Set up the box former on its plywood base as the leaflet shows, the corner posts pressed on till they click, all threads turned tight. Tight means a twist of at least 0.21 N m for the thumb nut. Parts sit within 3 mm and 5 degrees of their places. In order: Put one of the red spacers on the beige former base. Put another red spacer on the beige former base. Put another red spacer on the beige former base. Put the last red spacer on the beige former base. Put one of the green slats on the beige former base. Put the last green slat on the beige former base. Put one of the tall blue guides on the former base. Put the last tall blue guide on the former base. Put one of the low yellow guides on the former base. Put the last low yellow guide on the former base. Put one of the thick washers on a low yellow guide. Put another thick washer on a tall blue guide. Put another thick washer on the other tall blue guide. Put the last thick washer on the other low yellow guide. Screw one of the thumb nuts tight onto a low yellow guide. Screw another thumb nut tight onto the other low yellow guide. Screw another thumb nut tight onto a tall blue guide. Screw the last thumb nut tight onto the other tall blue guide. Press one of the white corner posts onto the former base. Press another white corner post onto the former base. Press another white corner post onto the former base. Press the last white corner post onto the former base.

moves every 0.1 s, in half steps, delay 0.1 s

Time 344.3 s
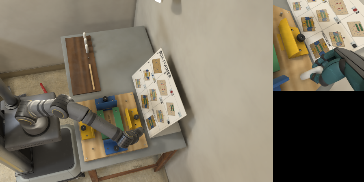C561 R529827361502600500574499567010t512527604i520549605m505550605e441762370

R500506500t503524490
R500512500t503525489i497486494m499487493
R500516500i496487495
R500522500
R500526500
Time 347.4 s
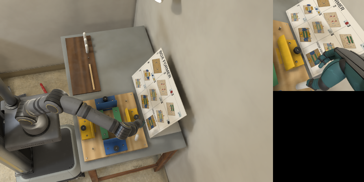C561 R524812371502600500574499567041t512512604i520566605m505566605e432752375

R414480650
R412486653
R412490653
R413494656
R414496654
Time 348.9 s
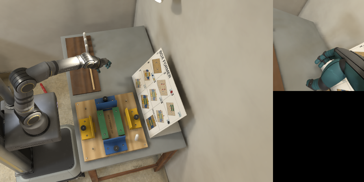C561 R475809459501600499574500567042t512512604i520566605m505566605e402739389

R414508654
R412510653502500501500e505520575
R412512653
R413516651
R421520640
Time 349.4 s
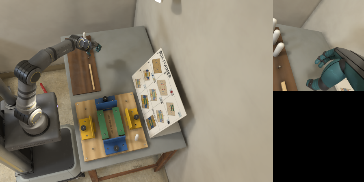C561 R459811488500600499574501567042t512512604i520566605m505566605e403743403

R429524624
R446530596
R460534567
R477528538
R489518519
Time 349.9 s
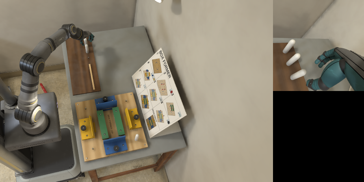C561 R449816506500600499574500567042t512512604i520566605m505566605e403750415

hold
hold
R501500498502500501500
hold
hold
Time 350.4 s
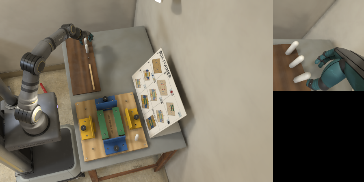C561 R448818508500600500574500567042t512512604i520566605m505566605e403751417

R502526497t501503500i500497500m500498500
R502552497t501509500i500492500m500492500
R502572497t500512500i500488500m500489500
R501570498t500511500i500488500m500489500
R501552498t500508500m500492500
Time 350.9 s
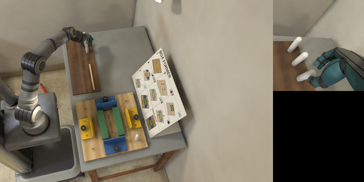C561 R448825507500600500574500567024t513521604i520557605m505558605e403752418

Rt500504499i500498499m500498499
Rt500499500i500498500m500499500
Rt500500499i500499500
Rt501507498i499496499m500496499
Rt501515496i499493498m500493498
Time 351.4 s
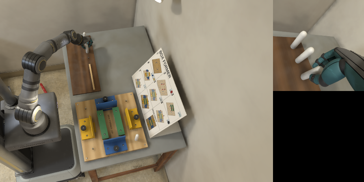C561 R448830507500600500574500567014t513526604i520551605m505553605e403754420

Rt502517494i499492497m500492496
Rt501515495
Rt501515495i498491497m499491497
Rm499492497
hold
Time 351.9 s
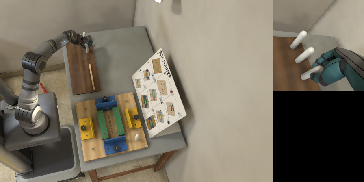C561 R448830507500600500574500567010t513528604i520550605m505551605e403754420

hold
R502498497
hold
hold
hold
hold
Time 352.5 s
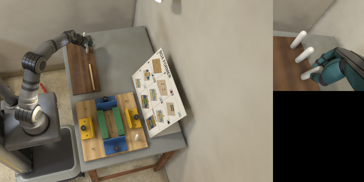C561 R448830507500600500574500567010t513528604i520550605m505551605e403753420

R501474498
R504448493
R518422476
R538414451
R562426419
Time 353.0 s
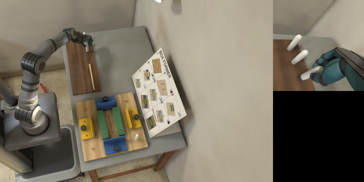C561 R450821505500600500574500567010t513528604i520550605m505551605e403750416

R583444390
R596462371
R604474363
R605482361
R606486359
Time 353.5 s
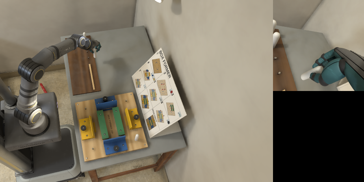C561 R467813482500600500574500567010t513528604i520550605m505551605e406743401

R607490358
R606492356
R606494356
R604498358
R607500358t500516495i499492498
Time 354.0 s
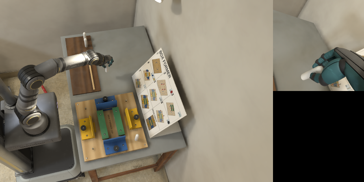C561 R487812456500600500574500567010t513528604i520550605m505551605e409741391

R607504358
R606508359
R605512361
R596520371
R583528387
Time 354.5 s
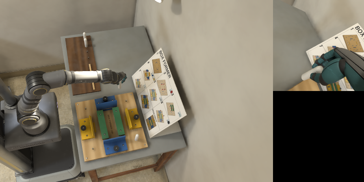C561 R506814429500600500574500567010t512528604i520550605m505552605e418744386

R559542419
R536550450
R519540475
R508526488
hold
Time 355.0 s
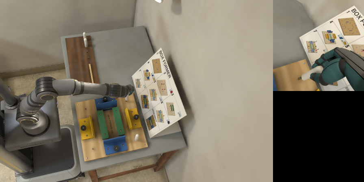C561 R514821419500600500574500567010t512528604i520550605m505552605e424747383

hold
hold
hold
R500502500503500502500
R497506501507500504500
R497510501
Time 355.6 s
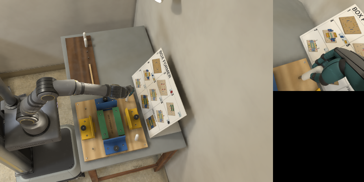C561 R514822419499600501574500567010t512528604i520550605m505552605e425748383

R498512499
R500514500
R500516500
R500518500
R500518500
